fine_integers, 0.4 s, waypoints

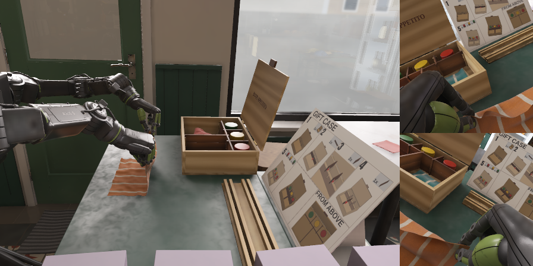R 531 -35 921, 13 27 -96, 98 12 16, 0, tips 16 39 125, 19 53 126, 6 45 63, -10 43 56, -22 42 51. L 534 177 923, 13 -36 -92, -98 10 -17, 0, tips 13 -39 125, 17 -50 125, 6 -45 62, -10 -43 56, -22 -42 51. Base. Camera 614 -832 1347, 9 92 -38, 100 -8 4
53113,-3475,92065,-19876,-22869,-4394,0,1610,3868,12535,1885,5258,12610,627,4513,6261,-985,4328,5567,-2188,4195,5055,53421,17693,92305,19368,-22154,5467,0,1264,-3881,12533,1676,-5019,12526,634,-4474,6246,-1046,-4284,5577,-2197,-4202,5086,0,0,0

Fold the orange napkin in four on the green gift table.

53360,-3488,91880,-19890,-22866,-4428,0,1683,6054,11691,1962,3261,11724,629,4483,6324,-995,4352,5554,-2152,4197,5051,53615,17741,92073,19411,-22134,5485,0,1684,-6040,11751,2055,-3174,11760,634,-4475,6236,-1070,-4316,5563,-2147,-4179,5123,0,4,-2
